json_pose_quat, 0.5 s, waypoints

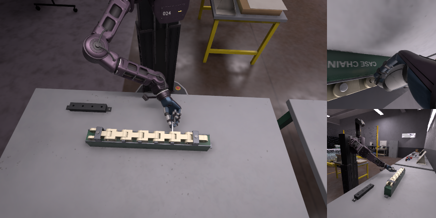R 570 -146 74, 97 -26 4, 21 68 -71, 0, tips 12 33 104, 20 42 105, 5 48 105, -8 34 51, -18 34 46. Base. Camera 866 -295 739, -49 18 -86, 30 95 3
{"arm": {"position": [0.570, -0.146, 0.074], "rotation": [0.624, -0.180, 0.671, -0.359], "gripper": 0.000, "thumb": [0.012, 0.033, 0.104], "index": [0.020, 0.042, 0.105], "middle": [0.005, 0.048, 0.105], "ring": [-0.008, 0.034, 0.051], "little": [-0.018, 0.034, 0.046]}, "base": [0.000, 0.000, 0.000]}

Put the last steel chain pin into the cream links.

{"arm": {"position": [0.582, -0.150, 0.075], "thumb": [0.012, 0.036, 0.103], "middle": [0.005, 0.045, 0.103], "ring": [-0.009, 0.034, 0.052]}}
